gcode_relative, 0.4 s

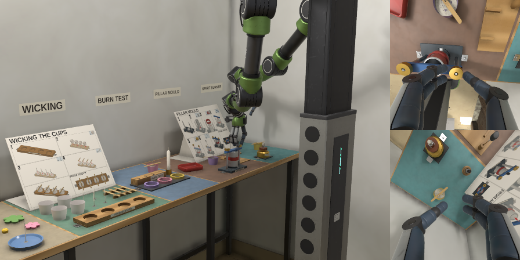R 628 -430 1031, 0 0 -100, 65 76 0, 27, tips 0 -23 146, 12 22 146, -12 22 147. L 437 -120 930, -2 3 -100, 5 -100 -3, 28, tips 0 23 146, 12 -22 147, -12 -22 147. Base. Camera -984 1656 1426, 69 -70 -19, -72 -70 0

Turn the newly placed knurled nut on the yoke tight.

T1 G91 G1 X0.0 Y0.0 Z0.0 A0.0 B0.0 C0.0 S27.1
T2 G91 G1 X1.0 Y-1.0 Z-3.7 A-0.2 B-0.2 C17.2 S27.9
